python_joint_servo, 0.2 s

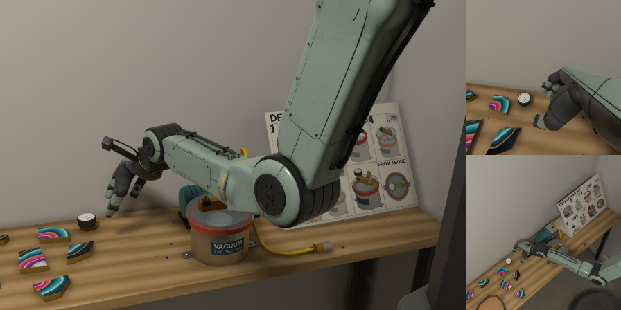R joints -6 10 80 -1 -44 43, 701 97 88, 24 41 -88, 89 -46 3, 56, tips 19 18 148, 31 94 150, 8 94 150, -13 48 79. Torso joints 791. Camera -235 414 578, 77 -53 -36, -56 -83 3
arm.servo_j([-0.097, 0.181, 1.396, -0.023, -0.762, 0.745])
arm.gripper.move(0.056)
arm.move_thumb(0.019, 0.018, 0.148)
arm.move_index(0.031, 0.094, 0.150)
arm.move_middle(0.008, 0.094, 0.150)
arm.move_ring(-0.013, 0.048, 0.079)
torso.move(0.791)

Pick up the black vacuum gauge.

arm.servo_j([-0.147, 0.272, 1.226, -0.114, -0.672, 0.876])
arm.gripper.move(0.057)
arm.move_thumb(0.020, 0.019, 0.148)
arm.move_index(0.031, 0.093, 0.150)
arm.move_ring(-0.013, 0.049, 0.079)
